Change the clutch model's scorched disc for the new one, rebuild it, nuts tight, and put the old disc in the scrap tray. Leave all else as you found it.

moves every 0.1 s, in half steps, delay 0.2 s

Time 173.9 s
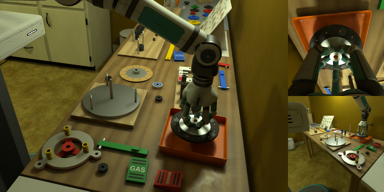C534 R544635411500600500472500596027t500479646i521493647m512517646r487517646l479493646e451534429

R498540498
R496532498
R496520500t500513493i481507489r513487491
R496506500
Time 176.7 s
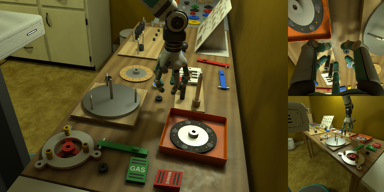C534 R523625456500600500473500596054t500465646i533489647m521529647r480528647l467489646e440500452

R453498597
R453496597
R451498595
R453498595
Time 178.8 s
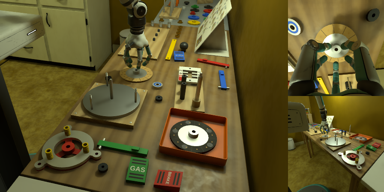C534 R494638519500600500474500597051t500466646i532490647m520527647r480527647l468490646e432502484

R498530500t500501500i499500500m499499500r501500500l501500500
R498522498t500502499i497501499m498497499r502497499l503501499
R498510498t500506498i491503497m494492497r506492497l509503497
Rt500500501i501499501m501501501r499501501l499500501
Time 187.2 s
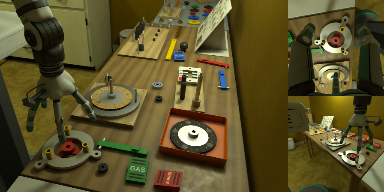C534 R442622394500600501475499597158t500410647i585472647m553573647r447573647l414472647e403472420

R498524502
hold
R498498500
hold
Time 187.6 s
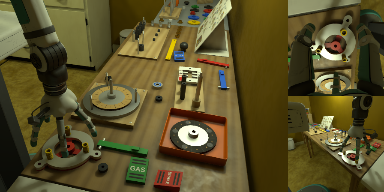C534 R442632394500600500475500597158t500410647i585472647m553573647r447573647l414472647e408475417

Ri500500499
Ri505499498l495499498
Ri514496493l487496493
Ri522493487l481494489
Rl483494489
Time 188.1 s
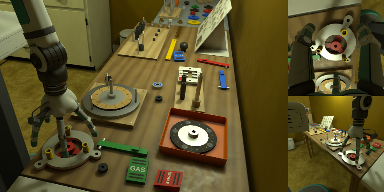C534 R442631394500600500475500597158t500410647i588472646m553573647r447573647l412472646e408475417

Ri512496491l488496491
Ri508497493l490497492
hold
hold
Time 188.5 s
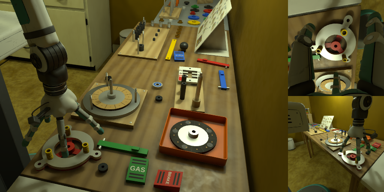C534 R442631394500600500475500597158t500410647i610465632m553573647r447573647l391465632e408475417

R498516500
R500536498
R500554498
R500562500
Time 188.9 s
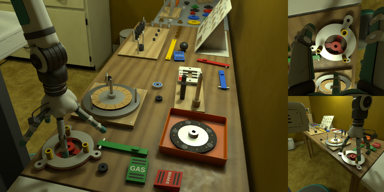C534 R442634394500600500475500597158t500410647i612463630m553573647r447573647l387463629e411478415

R498554500
R498536500
R498516500
hold
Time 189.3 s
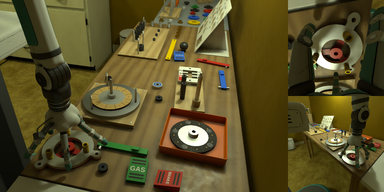C534 R442647394500600500475500597158t500410647i612463629m553573647r447573647l387464629e418487410

hold
R498498500
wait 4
Rt500504500m498497500r502497500
Rt500507500m496494500r504494500
Rt500509500m494492500r506492500
Rt500501500m501501499r499501499
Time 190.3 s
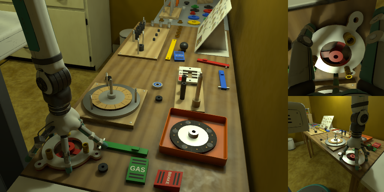C534 R442648394500600500475500597158t500413647i612463629m552571647r449571647l387464629e419487409

R500498500t500505502i498501501m498497502r503497502l501500501
Rt500513504i495502504m493491504r507491504l504501504
Rt500518504i494502505m489486505r510486505l507502506
Ri494502505l507502506
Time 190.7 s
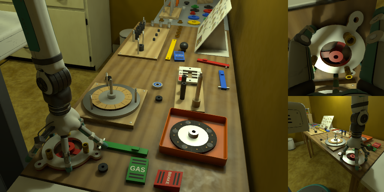C534 R442648394500600500475500597155t500415647i611464631m551569647r450570647l387464629e419487410

R498492500t500519503i494502505m489486503r510486503l506502505
R498476500i494502504l506502505
R498452500i494502504l506502505
R498430500i493502504
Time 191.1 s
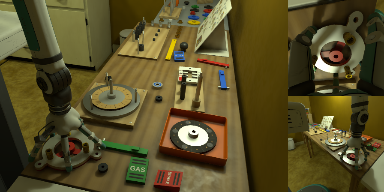C534 R442647394500600500475500597153t500416647i604466637m550568648r450568648l395466636e417486410

R498414502i493502504r511486504
R500408506i493502504
R509414522
R520426545t500518503i495501503
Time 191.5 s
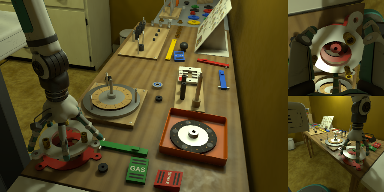C534 R442629394500600500475500597153t500416647i595469642m550568647r450568647l400468640e406474419

R530444565500498500500
R534464578
R539480586500498500500
R541490590
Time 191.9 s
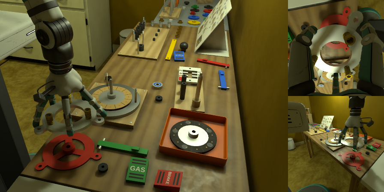C534 R447617405500600499474501597152t500416647i591471644m550568647r450568647l400468640e400467430

R541494590
R541496590502498500500
R541498590
R541498590
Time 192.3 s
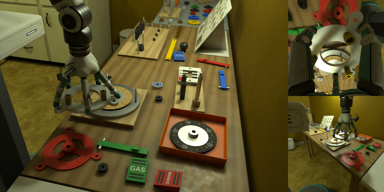C534 R457616425500600499473501596152t500416647i590471645m550568647r450568647l400468640e404468439

R539496588
R539494586
R532496572502498500500
R525496553
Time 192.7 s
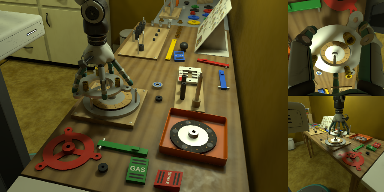C534 R466616445500600499473501596152t500416647i590471645m550568647r450568647l400468640e409470447

R514496529
R505496510
R498496500
hold
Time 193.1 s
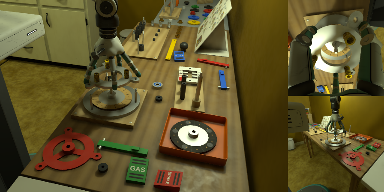C534 R471616456499600499472500596152t500416647i590471645m550568647r450568647l400468640e411471451

hold
R498510498
R498526498
R498530498
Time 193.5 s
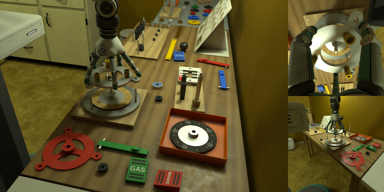C534 R471617456500600500472500596152t500416647i590471645m550568647r450568647l400468640e412472451

R498526498500500498500
R496520498i499500500m488487504r511487504
R496516498
R496524498
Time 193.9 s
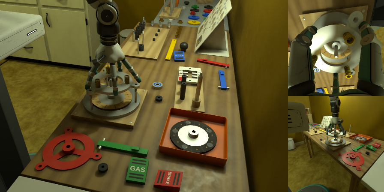C534 R471624456500600500472500596152t500416647i590471645m550568647r450568647l400468640e417475451

R498536498
R498542498
R500540498
R498530498
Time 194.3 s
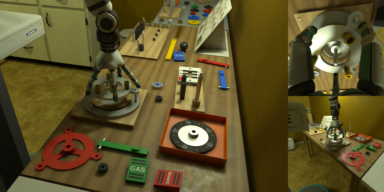C534 R471631456500600500472500596153t500416647i589471645m549568647r450568648l400468640e423480452

R496518498
R496506498
R498498500
hold
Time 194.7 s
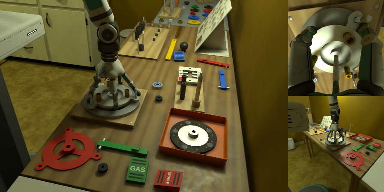C534 R471638456500600500472500596153t500416647i589471645m550568647r450568648l400468640e427483452

hold
R498498498t500514503m491490503r509490503
Rt500504501m497497501r503497501
R498496498t500499500m500501500r500501500
hold
Rm500501500r500501500
R498494498t500500501m500500501r500500501
R498480498t500498501m501501501r499501501
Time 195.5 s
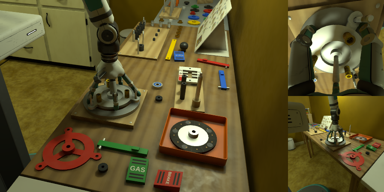C534 R471638456500600500472500596157t500414647i589471645m551570647r449570647l400468640e427483452

R498460500
R496438500t500498500i507498497m501501500r499500500l496499497
R496420498t500499499i515495492m501501499r499501499l493498495
R498410496t500499499i516495490m501501499l490497492
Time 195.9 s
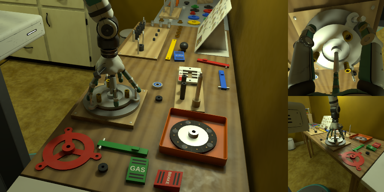C534 R470628456500600500472501596158t500412648i593470643m552571648r448571648l399467639e421478452

R496412492t500499499i511496492
R484426471i508497493l494498495
R473442445i507498494l496499496
R464462424500502500500l497499497
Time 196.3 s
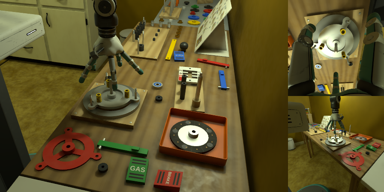C534 R469612453501600500472501596158t500411647i607465634m553572647r447572647l390464632e406469449

R457478410i503499497l497499497
R453490402500502502500
R451496401i501500499
R450498399
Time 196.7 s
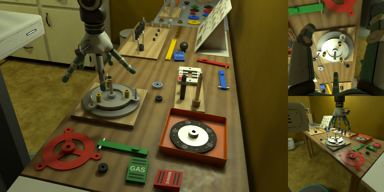C534 R459606431500600500473500596158t500411647i612463630m553572647r447572647l389464631e397464442

R452500398498502500500
R453504400
R453510400
R455528406498502500500
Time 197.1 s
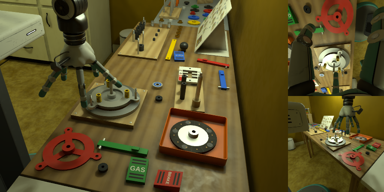C534 R449607409500600501474500597158t500411647i612464629m553572647r447572647l389464631e392463436

R462550418
R475572443
R486586471
R493578490
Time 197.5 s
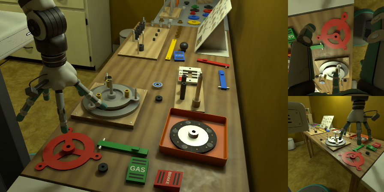C534 R442619394500600501475500597158t500410647i612464629m553572647r447572647l389464631e398468425

R498554498
R498526500
hold
R498500500
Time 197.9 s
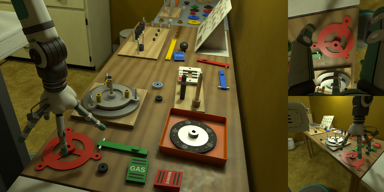C534 R442629394500600500475500597158t500410647i612464629m553572647r447572647l389464631e406474418

hold
hold
Ri497501503l502500501
Ri488504510l510503508
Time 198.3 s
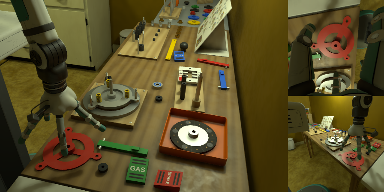C534 R442630394500600500475500597158t500410647i612464629m553572647r447572647l389464631e407474418

Ri479507515l519506513
Ri477507514l520506511
Rl513504506
hold
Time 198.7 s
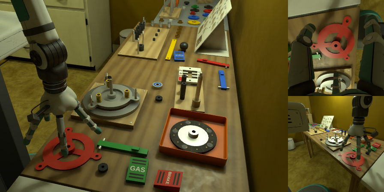C534 R442630394500600500475500597158t500410647i591471645m553572647r447572647l411471647e407474418

Ri497501501
hold
Rt500501500i498501500m499499500r501499500l502501500
R498504500t500505500i495502500m497496500r503496500l505502500
R498508500t500508500i492503500m495494500r505494500l508503500
R498510500t500510500i491503500m494492500r506492500l509503500
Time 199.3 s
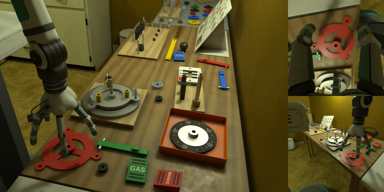C534 R442630394500600500475500597158t500411647i584473647m552571647r448571647l416473647e407475418

R498510500t500509500i491503500m494492500r506492500l509503500
R498512500t500507500i490503500m494492500r506492500l509503500
R498512500t500506500i490503500m494492500r506492500l509503500
R498510500t500506500i489503500m494491500r506492500l510503500
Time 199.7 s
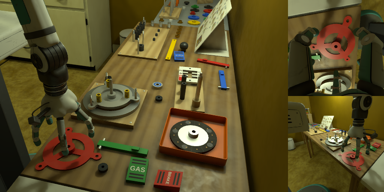C534 R442632394500600500475500597136t500424647i573476647m544561647r455561647l428477647e409476416

R498510500t500506500i489503500m494491500r506492500l510503500
R498510500t500507500i489504500m494491500r506492500l510503500
R500510500t500508500i489504500m494491500r506491500l510503500
R500510500t500508500i489504500m493491500r506491500l510503500
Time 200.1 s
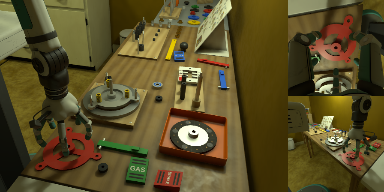C534 R442635394500600500475500597114t500431647i559480647m537551647r463552647l439480647e411478415

R498510500t500508500i489503500m493491500r507491500l510504500
R498510500t500508500i489503500m493491500r507491500l511504500
R498510500t500509500i489504500m493491500r507491500l511504500
R500512500t500510499i489504499m493491499r507491499l511503499
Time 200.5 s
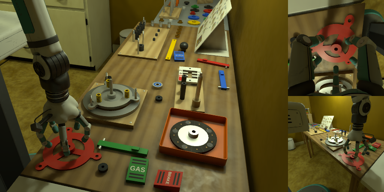C534 R442638394500600500475500597087t500443647i545485647m528539647r471540647l453485647e413480414

R498512500t500510499m493491499r507490499l511503499
R498510500t500510500i495502500m497495500r503495500l506502500
R498510500t500511500i496501500m497496500r503496500l505502500
R498510500t500511500m499498500l503501500
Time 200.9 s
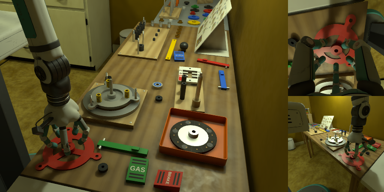C534 R442640394500600500475500597064t500454646i535489646m521529646r478530647l464488647e414482413

R498512500t500502500i495501499m497495499r504495499l506502499
R498512500t500505498i488504496m493490496r508489496l513504496
R498510500t500502500i500500501m500501500r500499500l501500500
R498510500t500504499i498501499m499498499r501498499l502501499
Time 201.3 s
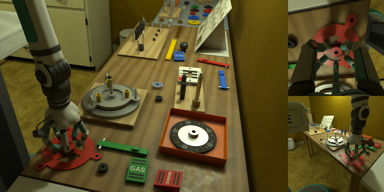C534 R442643394500600500475500597050t500464646i530490646m519525646r481526646l470490646e416484411

R500510500t500501501i506498502m504505502r496505502l494498502
R500510500i504499501
R498510500m502503501
hold
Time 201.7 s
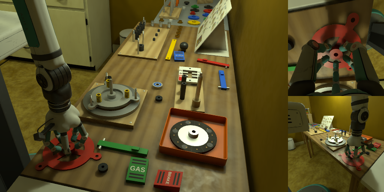C534 R442646394500600500475500597046t500467646i529490646m518524646r482524646l471491646e418486410

hold
hold
Rt500503500i497501500m498498500r502497500l504501500
Rt500507500i494502500m496495500r504494500l507502500
Rt500509500i491503500m494492500r506492500l510503500
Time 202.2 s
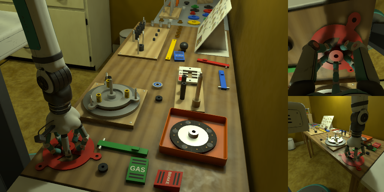C534 R442647394500600500475500597049t500467646i531490646m519526646r481526647l469490647e418487410

Rt500510500i490503500m494491500l505502500
Rt500505500i498501500m497496500r502498500l506502500
Rt500502499i495502498m498497498r504496498l505502498
Rt500507496i489504494m493491494r508489494l513504494
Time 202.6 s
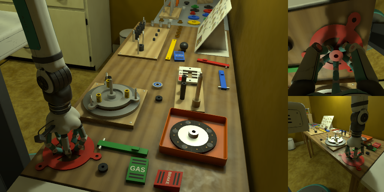C534 R442647394500600500475500597035t500475647i525492648m515520648r485521648l476492648e418486410

Rt500512493i482506490m489485490r512484489l518506489
R498490500t500513493i481506489m489485490r512484489l519506489
R498474500i482506490
R498452500l518505490
